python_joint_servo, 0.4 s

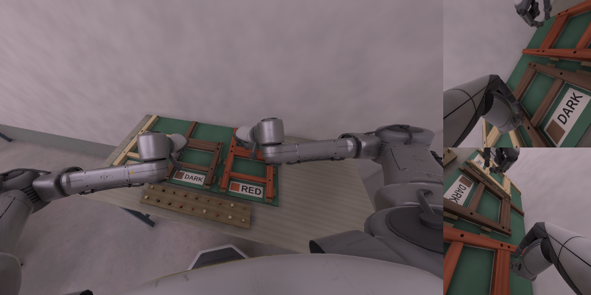R joints 47 63 -71 136 22 -70 48, 548 -194 122, 19 -25 -95, 80 60 0, 0, tips 17 38 133, 18 62 133, 7 47 79, -10 44 71. L joints 50 47 -72 132 21 -83 50, 548 101 123, 19 25 -95, -79 61 0, 0, tips 17 -39 132, 18 -58 133, 7 -47 79, -11 -43 70. Torso joints 756. Base. Camera 131 -14 638, 63 -11 -77, -17 -98 0
right.servo_j([0.815, 1.100, -1.233, 2.365, 0.388, -1.230, 0.835])
right.gripper.move(0.000)
right.move_thumb(0.017, 0.038, 0.133)
right.move_index(0.018, 0.062, 0.133)
right.move_middle(0.007, 0.047, 0.079)
right.move_ring(-0.010, 0.044, 0.071)
left.servo_j([0.881, 0.828, -1.249, 2.311, 0.373, -1.445, 0.870])
left.gripper.move(0.000)
left.move_thumb(0.017, -0.039, 0.132)
left.move_index(0.018, -0.058, 0.133)
left.move_middle(0.007, -0.047, 0.079)
left.move_ring(-0.011, -0.043, 0.070)
torso.move(0.756)
base.move(0.000, 0.000, 0.000)

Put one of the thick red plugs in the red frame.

right.servo_j([0.815, 1.103, -1.232, 2.365, 0.393, -1.223, 0.830])
right.gripper.move(0.009)
right.move_thumb(0.015, 0.033, 0.134)
right.move_index(0.017, 0.069, 0.135)
right.move_middle(0.007, 0.047, 0.080)
right.move_ring(-0.010, 0.043, 0.072)
left.gripper.move(0.010)
left.move_thumb(0.015, -0.032, 0.134)
left.move_index(0.016, -0.069, 0.135)
left.move_ring(-0.011, -0.043, 0.072)
